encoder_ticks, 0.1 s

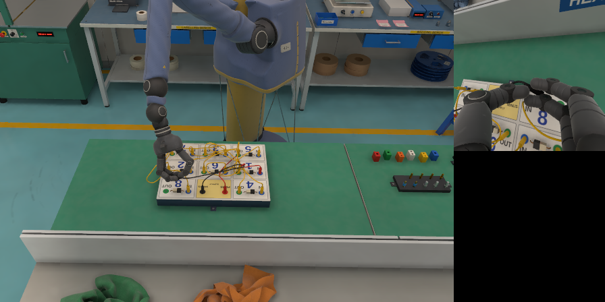R joints 19 135 -73 103 2 22 -124, 383 -991 156, 56 -14 -82, -62 -72 -31, 0, tips 0 -11 158, 15 11 161, -15 2 155. Torso joints 554. Base. Camera 1166 -1550 1194, -50 53 -68, 71 70 2
2268,3579,1214,3218,2067,2296,634,0,0,-11,158,15,11,161,-15,2,155,554,0,0,2048

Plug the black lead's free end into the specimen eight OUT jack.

2271,3547,1165,3188,2114,2277,548,0,0,2,149,15,-6,152,-15,-2,153,554,0,0,2048
